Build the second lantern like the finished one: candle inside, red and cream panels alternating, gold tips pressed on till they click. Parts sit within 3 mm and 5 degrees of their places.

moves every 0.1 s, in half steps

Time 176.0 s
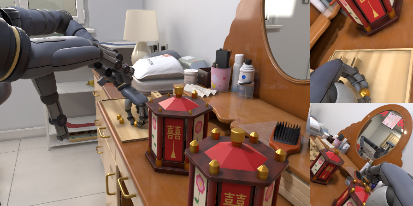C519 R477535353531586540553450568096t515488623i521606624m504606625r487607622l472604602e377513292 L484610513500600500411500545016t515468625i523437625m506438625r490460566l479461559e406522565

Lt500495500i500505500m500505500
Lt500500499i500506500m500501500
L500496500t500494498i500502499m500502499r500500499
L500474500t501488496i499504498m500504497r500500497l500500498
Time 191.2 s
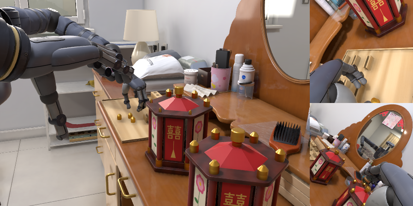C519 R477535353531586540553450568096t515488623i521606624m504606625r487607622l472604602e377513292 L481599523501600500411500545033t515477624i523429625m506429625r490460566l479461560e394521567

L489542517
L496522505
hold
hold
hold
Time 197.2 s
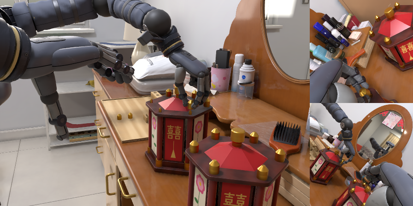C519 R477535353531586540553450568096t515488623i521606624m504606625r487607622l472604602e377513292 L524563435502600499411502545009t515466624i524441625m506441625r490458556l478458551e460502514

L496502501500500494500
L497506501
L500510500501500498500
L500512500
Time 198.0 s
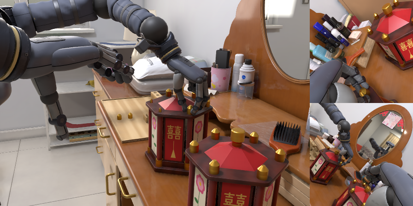C519 R477535353531586540553450568096t515488623i521606624m504606625r487607622l472604602e377513292 L524566435505600499411505545009t515466624i523441625m506441625r490458556l478458551e460504515

hold
Lt502487496i499507498m499508496r500499500
Lt501494498i500503499m500504498
L500498500t500501500i500499500m501500500r500501500
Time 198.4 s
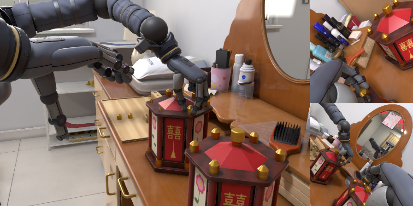C519 R477535353531586540553450568096t515488623i521606624m504606625r487607622l472604602e377513292 L524566435505600499411505545010t516466624i524441625m506441625r490457556l478458551e460504515

Lt500501500i500498500m500498500r500501500
L500494500t500502500i499497500m500497500
L499474502t500503500i500496500m500496500
L499452504t500509500i500492500m500490500r500501502l500501502
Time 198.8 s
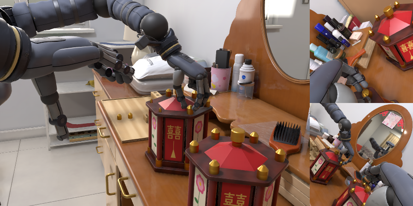C519 R477535353531586540553450568096t515488623i521606624m504606625r487607622l472604602e377513292 L524563435505600499411505545018t515470624i524437625m507437625r490458556l478459551e459503515

L493430512i500492500r500501504l500501503e485460512
L484420526l501502506
L468434552499500502500r500501506l500500504
L454462575l500500502
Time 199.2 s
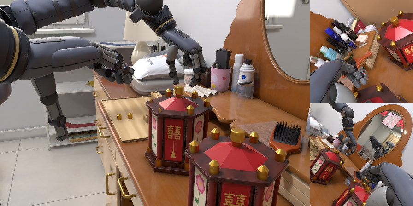C519 R477535353531586540553450568096t515488623i521606624m504606625r487607622l472604602e377513292 L519549443504600499411504545032t515477624i523430625m506429625r490460562l478460556e454495521

L449490588r500500504l500500502
L448510590r500500502e443504581
L447526587501500503500r500500502
L448532585l500500502
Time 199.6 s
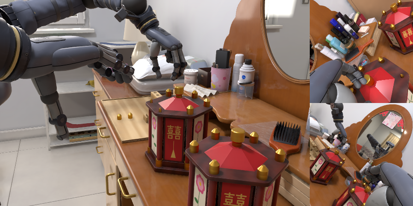C519 R477535353531586540553450568096t515488623i521606624m504606625r487607622l472604602e377513292 L508551462504600499411504545032t515477624i523430625m506429625r490460566l478460558e442496539

L448540583
L450542584501500503500
L448544583l501501501e428528559
L449544582e423528555
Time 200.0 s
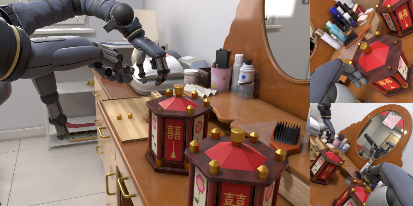C519 R477535353531586540553450568096t515488623i521606624m504606625r487607622l472604602e377513292 L498559478503600499411503545032t515477624i523430625m506429625r490460566l478461560e428503554

L450542580e418534551
L451544582499500502500e417536542
L450544584
L451542582501500503500
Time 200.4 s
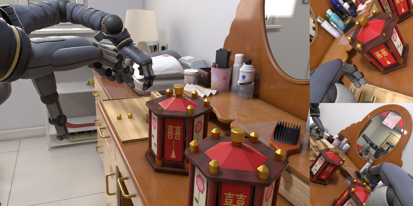C519 R477535353531586540553450568096t515488623i521606624m504606625r487607622l472604602e377513292 L486570498503600499411503545032t515477624i523430625m506429625r490460566l479461560e409511564

L449544582
L452544580
L452548580499500502500
L452552578
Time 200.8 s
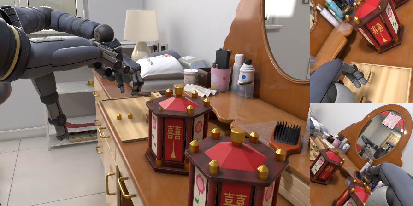C519 R477535353531586540553450568096t515488623i521606624m504606625r487607622l472604602e377513292 L476580515501600499411502545032t515477624i523430625m506429625r490460566l479461560e389518568

L454558575501500503500
L458564570
L466574558
L475578544
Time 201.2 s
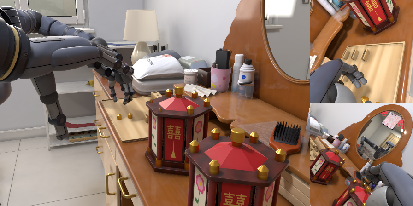C519 R477535353531586540553450568096t515488623i521606624m504606625r487607622l472604602e377513292 L467594529500600500411501545032t515477624i523430625m506429625r490460566l479461560e376522568

L484566526
L493546512
L499522504
hold
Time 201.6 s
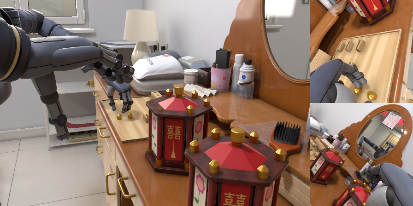C519 R477535353531586540553450568096t515488623i521606624m504606625r487607622l472604602e377513292 L466603531500600500411501545032t515477624i523430625m506429625r490460566l479461560e377522568

L498500499
hold
L500500500
hold
L501500498
L501500498
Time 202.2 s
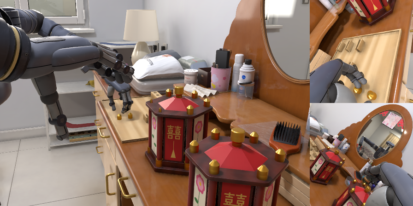C519 R477535353531586540553450568096t515488623i521606624m504606625r487607622l472604602e377513292 L466603531500600500411500545032t515477624i523430625m506429625r490460566l479461560e377522568

hold
hold
L500514500t500497500i500503500m500503500
L500530500t500496500i500502500m500502500l500500499
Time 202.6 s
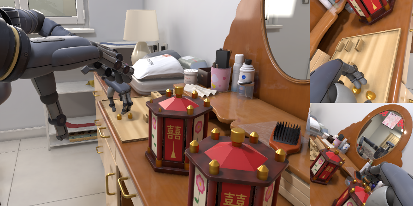C519 R477535353531586540553450568096t515488623i521606624m504606625r487607622l472604602e377513292 L466605531500600500411500545030t515475624i523431625m506431625r490460566l479461560e377522568

L500534500t500497500i500503500m500503500
L502528501t500496499m500502499
L500518500t500501500i501500500m500501500
L500506500t499501500i501500500
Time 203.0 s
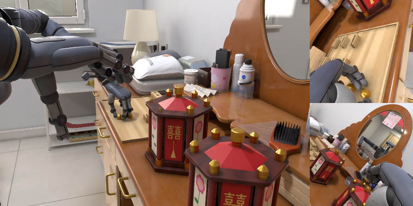C519 R477535353531586540553450568096t515488623i521606624m504606625r487607622l472604602e377513292 L466610531500600500411500545024t516472624i524433625m506433625r490460566l479461559e381522568

hold
hold
Lt500496500i499505500m500505500
hold
Li500505500m500505500
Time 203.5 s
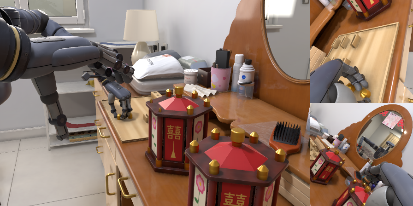C519 R477535353531586540553450568096t515488623i521606624m504606625r487607622l472604602e377513292 L466610531500600500411500545018t515470624i524437625m506437625r490460566l479461559e381522568

Lt500497500i500505500m500505500
Lt500497500i500505500m500505500
Lt500497500i500505500m500505500
Lt500501500i500506500m500506500
